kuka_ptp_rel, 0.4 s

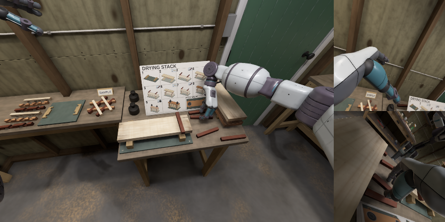R joints 92 45 -82 77 111 -104 -149, 673 -282 899, 2 27 -96, -100 5 0, 30, tips 22 33 153, 30 83 155, 5 83 154. L joints 61 41 11 115 62 -80 56, 715 357 1381, 44 -73 -52, -90 -36 -26, 119, tips 21 14 152, 30 -130 154, 6 -130 154. Torso joints 497. Base. Camera 185 -8 1465, 68 -7 -73, -11 -99 0

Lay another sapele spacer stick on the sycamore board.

R: PTP_REL {A1 -0.08, A2 -0.47, A3 -1.48, A4 -0.98, A5 -0.14, A6 1.35, A7 -1.30}
R: GRIP(30.2)
L: PTP_REL {A1 0.13, A2 -0.01, A3 -0.11, A4 -0.13, A5 -0.04, A6 0.03, A7 -0.03}
